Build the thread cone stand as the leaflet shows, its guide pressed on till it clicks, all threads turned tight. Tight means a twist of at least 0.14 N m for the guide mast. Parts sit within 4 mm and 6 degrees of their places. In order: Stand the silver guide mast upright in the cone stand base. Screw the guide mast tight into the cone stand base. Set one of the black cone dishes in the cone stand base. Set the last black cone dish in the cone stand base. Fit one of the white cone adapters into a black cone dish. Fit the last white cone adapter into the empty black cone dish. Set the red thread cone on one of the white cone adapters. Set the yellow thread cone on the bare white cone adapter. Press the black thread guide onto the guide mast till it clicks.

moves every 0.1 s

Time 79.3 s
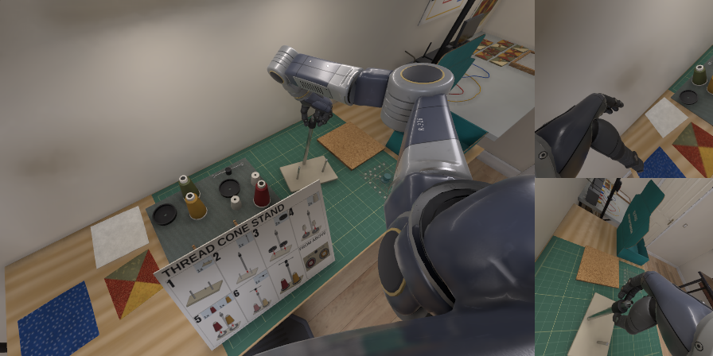C555 R535624399500600500596500528028t516525625i523569625m506568625r490543556l478542551e562558337 L371590290500600500539500408096t515512623i521394624m504394625r487393622l472396602e379585204 E477554

R501500499500451501500t499497500r501497504l501498505e542490486
R501499499500450501500i500501500r500498506l500499504
R500499498500450500500r500499503l500499503e542493478
R500500499500450500500r500500502l500500502e540494475
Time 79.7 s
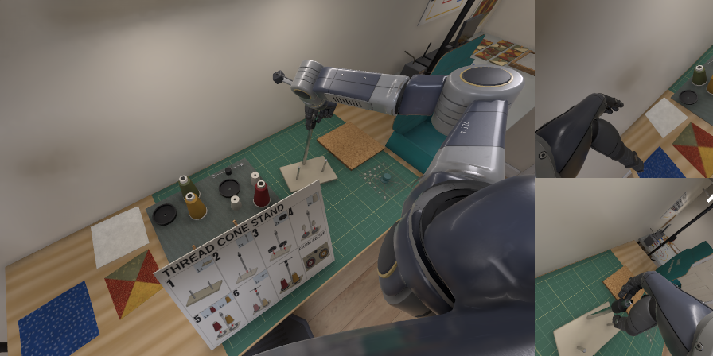C555 R535624399501600499550501587032t515523625i523570625m506570625r490540561l478540555e580555330 L371590291500600500539500408096t515512623i521394624m504394625r487393622l472396602e379585204 E477554

R500500499500451501500r500500502
R500499499500452501500l501500502e530500476 Le499501501
R500499499500457501500r500500502e521495482 Le499501501
R501499500500463501500r500500502l500500502
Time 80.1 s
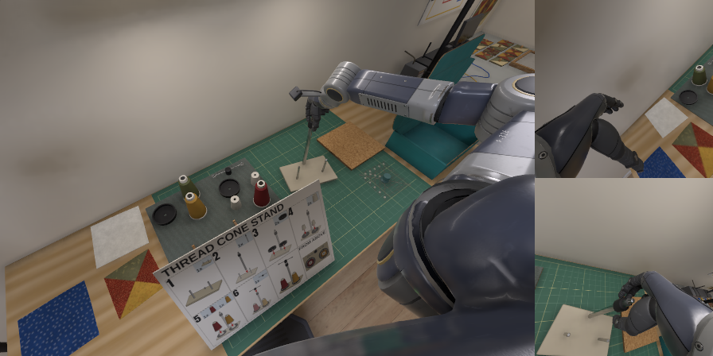C555 R534624398502600499483501599032t515523625i523570625m506570625r490540564l479540558e593553320 L370589291500600500539500408096t515512623i521394624m504394625r487393622l472396602e379585204 E477554

R501499501501467501500t500502499r500500503l500499502
R500499500501468502500t500506499i500496500m501495500
R501499500500468501500t500506500
R501499499500467500500t500504500
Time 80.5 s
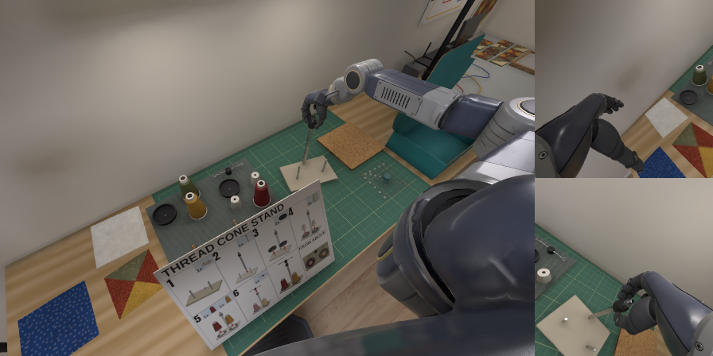C555 R535624399501600499439501579024t515528624i523567625m507566625r490540566l478539559e596560317 L370589291500600500539500408096t515512623i521394624m504394625r487393622l472396602e379585204 E477554

R500499499500469500500t500503500i500496500m500495500
R500500499500472500500t500504500i500496500m499500500e489524506
R500500498501479500500i500498500
Rt500502499m500498499
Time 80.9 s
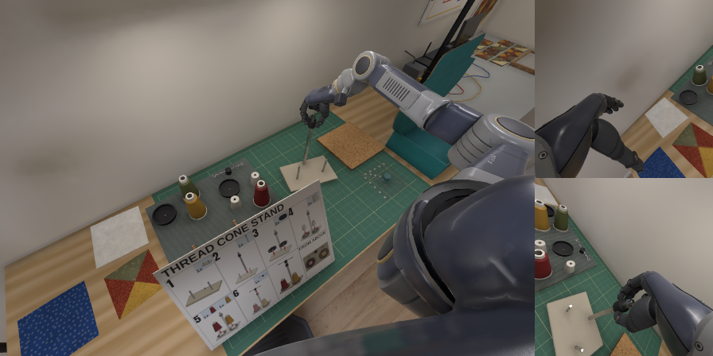C555 R535624399500600500415500553021t515529625i524565626m506566625r490540566l478539559e593569318 L371589291500600500539500408096t515512623i521394624m504394625r487393622l472396602e379585204 E477554

R501499499500504500500t500505498i500498499m500495498r500500498l501501499
R500499499500516500500t500506498i500497499m500494498r500500497l501501497
R501499499500525500500t501507498e509486494
R501499499500530500500r500500497
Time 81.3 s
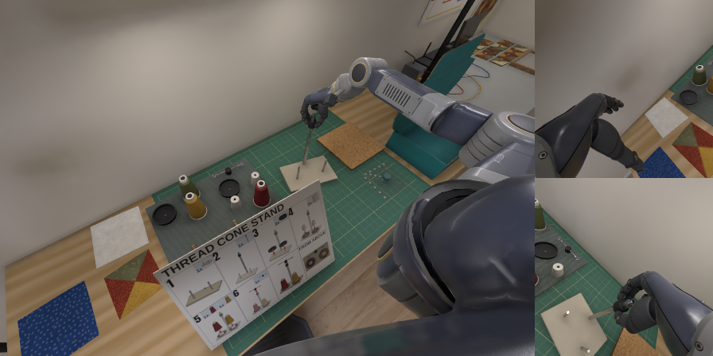C555 R535624399500600499432501574019t515530624i524564625m506565625r490540563l479540557e596567316 L371589291500600500539500408096t515512623i521394624m504394625r487393622l472396602e379585204 E477554

R501499499500532500500r500500497l501500498
R501499499500533500500l501500498e499469504
R501499499500533500500i499497499r500500497l500500498
R501499499500533500500t500506499l500500498
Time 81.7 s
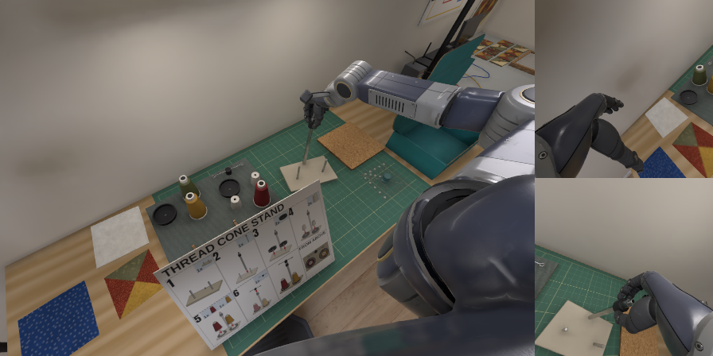C555 R535624399500600499475501597019t516530624i524565625m506565625r490540560l479540554e596555318 L371590291500600500539500408096t515512623i521394624m504394625r487393622l472396602e379585204 E477554

R501499499500535500500r500501497l500500498e485487514
R501499499500540500500
R501499499500545500500m500495499r500501498l500501498
R501499499500548500500e465502526
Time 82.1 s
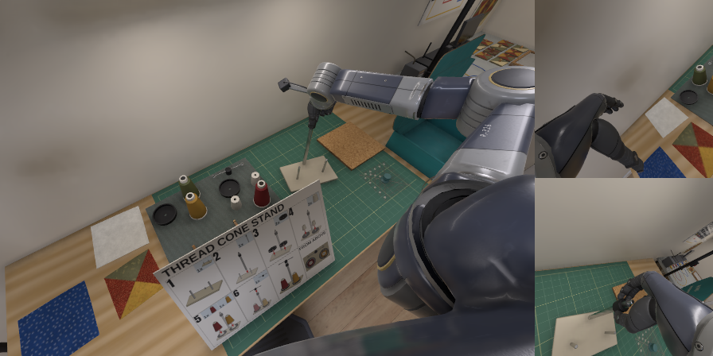C555 R535624399500600499536501593019t515530624i524564625m506564625r490541558l479540552e588553325 L371589291500600500539500408096t515512623i521394624m504394625r487393622l472396602e379585204 E477554

R501499499500550500500
R502499499500551500500r500501499l500501499e456506525
R502499498500551499500
R501499498500550499500
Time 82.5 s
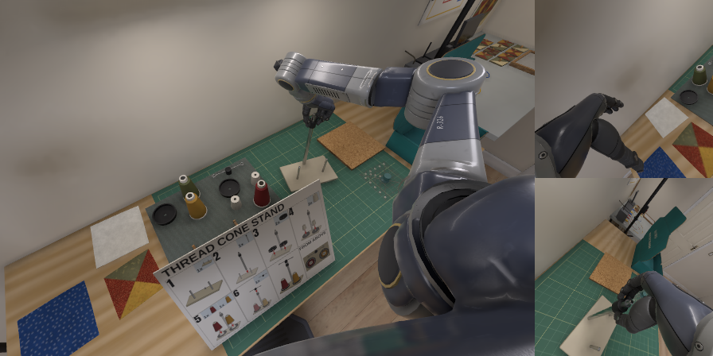C555 R535623399500600500591500541019t515529624i523564625m506563625r490542557l478541551e570555335 L371589291500600500539500408096t515512623i521394624m504394625r487393622l472396602e379585204 E477554

R501500498500547500500t501509498m500497499r499501499e454511515
R501500498499538500500
R501499498499527500500t501506499i500498500m500498500r500501500
R502499498500513500500t500502500i500499500m500499500r501500500
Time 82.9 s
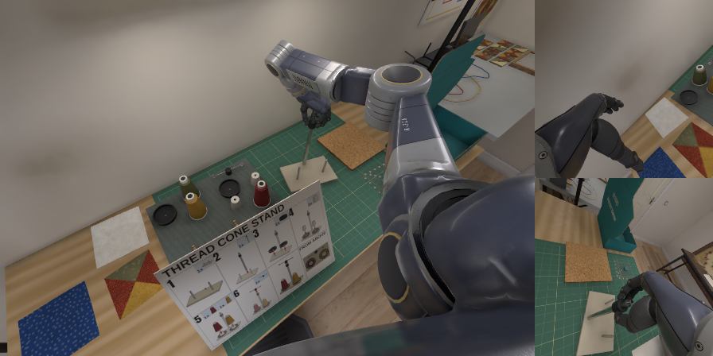C555 R535624399499600500600501491019t514529624i524564625m506563626r490543556l478541551e554559339 L371590290500600500539500408096t515512623i521394624m504394625r487393622l472396602e379585203 E477554

R502500499500501500500t500499500i500501500m500501500
R502500499500488500500t500497500i500502500m500502500r500499500
R502500499500476500500t500497500i500504500m500504500
R501499499501464500500t500496500i500505500m500505500e533491492
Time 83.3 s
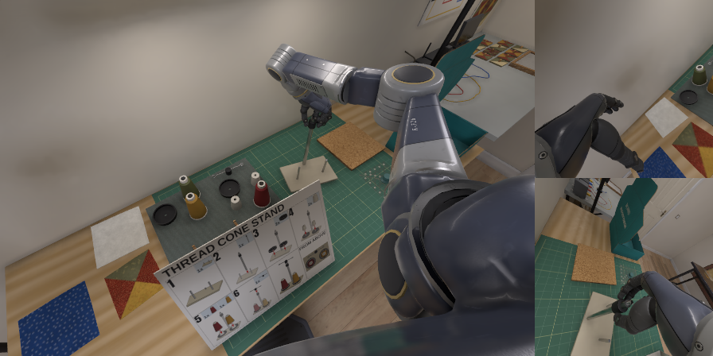C555 R535624399500600499599500516025t514526625i524567625m506566626r490542556l478541551e559559338 L371590290500600500539500408096t515512623i521394624m504394625r487393622l472396602e379585204 E477554

R501499499500454500500i500502500
R501499499500450500500i500501500m500504500r500499502l500499501e542486484
R501499499500450501500i500501500r500499506l501498505
R501500498500450501500l500499504e542493477
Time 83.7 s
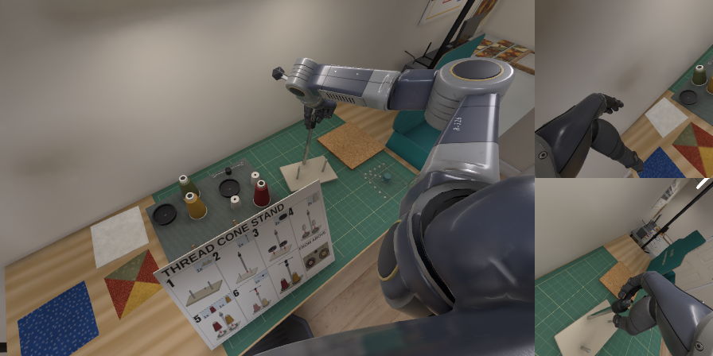C555 R535624399500600499561501579031t514524625i524569625m506570626r490541560l479540554e577553332 L371589291500600500539500408096t515512623i521394624m504394625r487393622l472396602e379585204 E477554

R500499499500450501500l500499503
R500499499500451501500r500500502l500500502e534498475
R500500500500453501500t501500500r500500502e527499478
R501499500501459501500e518498484
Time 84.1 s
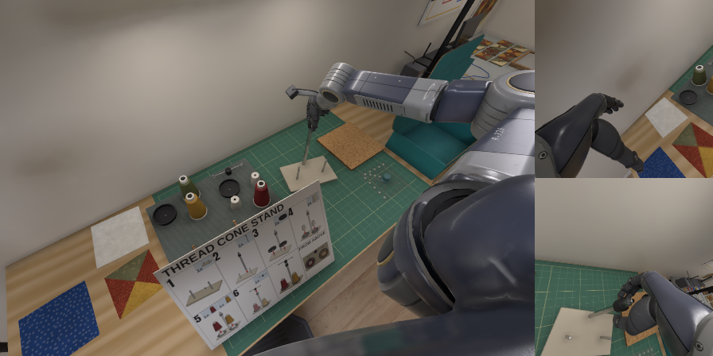C555 R534625399501600499492501600032t515523625i524570625m506571626r490541563l478540556e591552321 L370590291500600500539500408096t515512623i521394624m504394625r487393622l472396602e379585204 E477554

R501499500501465501500r500500502l500500502
R501499500501468501500t500504500i500498501m500496500r500500503l501499503
R501498501500468501500t500506500i500496501m500494500
R501499500500468500500i500495500
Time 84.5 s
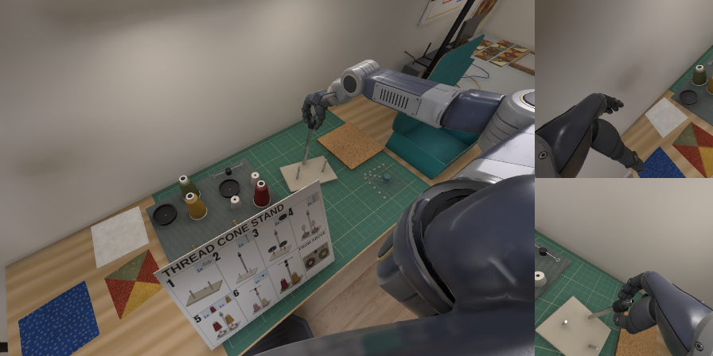C555 R535624399501600499446501584024t515527625i524568626m506566626r490541566l479539559e596557317 L370590291500600500539500408096t515512623i521394624m504394625r487393622l472396602e379585204 E477554

R500499499500468500500t500505500i500493500m500494500
R500500499500470501500t500505500i500493500m500499500e492531504
R500500499501473501500t500501499i500498499m500498499
R500500498501482500500t500506498i499498498m500497498r500500499
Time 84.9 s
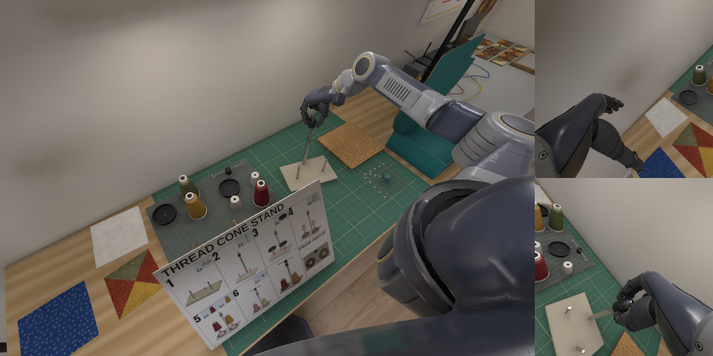C555 R534623399500600500416500555020t516529625i524564626m506565626r490541566l479539559e594568318 L371589291500600500539500408096t515512623i521394624m504394625r487393622l472396602e379585204 E477554

R501500498500494499500t500510497i499497498m500495498r500500497l500500498
R501499499500508499500t500512497i499495499m500494498
R501499499500520500500i499495499r500500497l501500497
R501499498500527500500r499500497l501501497
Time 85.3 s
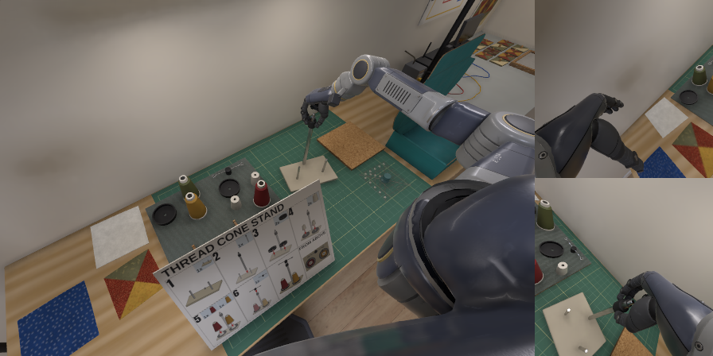C555 R535624399500600500423500564019t515530624i524564625m506565625r491541564l479539557e595567317 L371589291500600500539500408096t515512623i521394624m504394625r487393622l472396602e379585204 E477554

R501499499500530500500e507477496
R501499499500532500500r500500497l500500498e501467503
R501499499500533500500t502511497r500500497l500500498
R501499499500533500500
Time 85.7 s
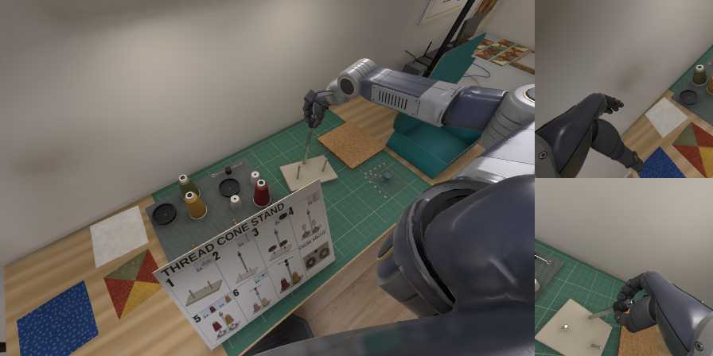C555 R535623399500600499467501594019t515530624i524564625m506565626r490541560l479539554e596555317 L371589291500600500539500408096t515512623i521394624m504394625r487393622l472396602e379584204 E477554

R501499499500533500500r500501497l500501498e486482513
R501499499500536500500
R501499499500542500500
R501499499500546500500r500501498l500501499e470501524
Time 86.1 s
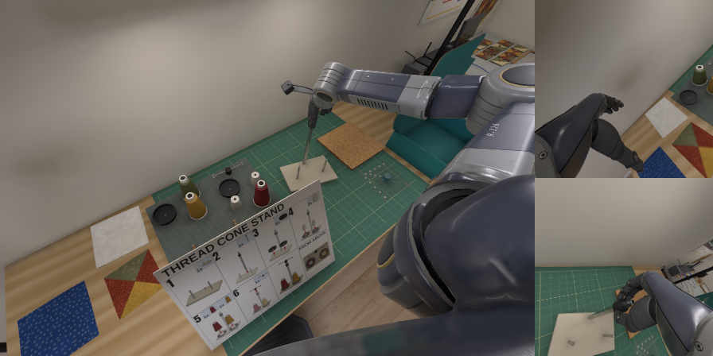C555 R534624399500600499524501597019t516531624i524564625m507565626r490541558l479540552e589551323 L371589291500600500539500408096t515512623i521394624m504394625r487393622l472396602e379585204 E477554

R501499499500549500500e462501527
R502499499500551500500
R502499499500551500500e456510524
R502499499500550499500
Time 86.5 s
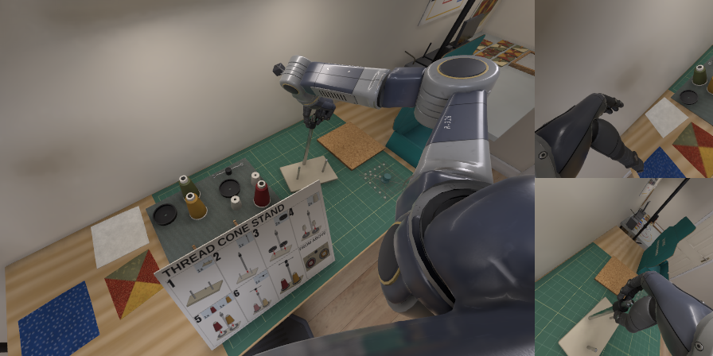C555 R535624399499600500585501553019t516530624i524564625m506564625r490542556l478541552e573554333 L371590291500600500539500408096t515512623i521394624m504394625r487393622l472396602e379585204 E477554

R502499498499550499500e453512517
R502499497499545500500
R502499498500535500500
R502499497500523500500
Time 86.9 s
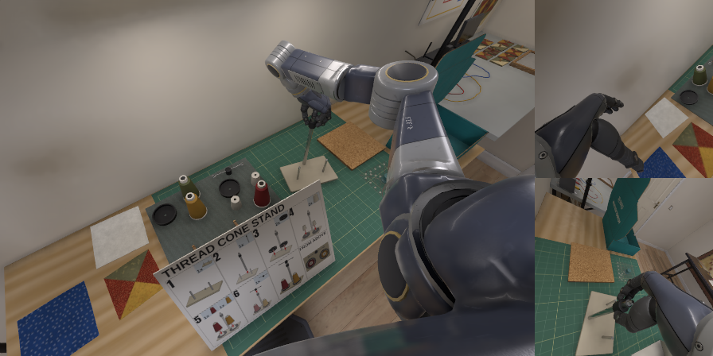C555 R535624399499600500600501495019t516530624i524564625m506564625r490542556l478541552e556558338 L371589290500600500539500408096t515512623i521394624m504394625r487393622l472396602e379585203 E477554

R502499497500510500500
Rt499511497r499501499l500501499
R502499498500500500500
hold
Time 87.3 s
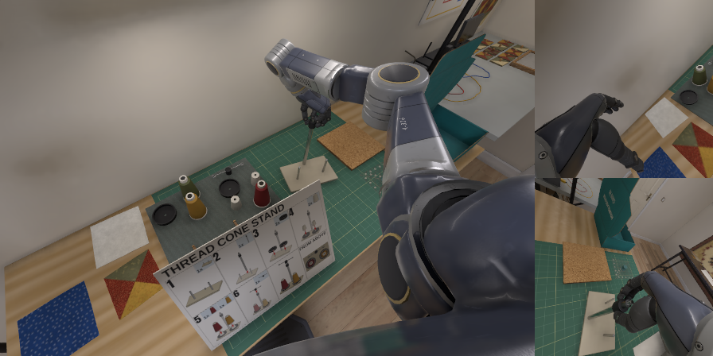C555 R535624399499600500599501489019t516530624i524564625m506563625r490543556l478542551e553559339 L371589290500600500539500408096t515512623i521394624m504394625r487393622l472396602e379585203 E477554

hold
R501499498500500500500
hold
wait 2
R502499498500498500500t499508498i500497499m500497499
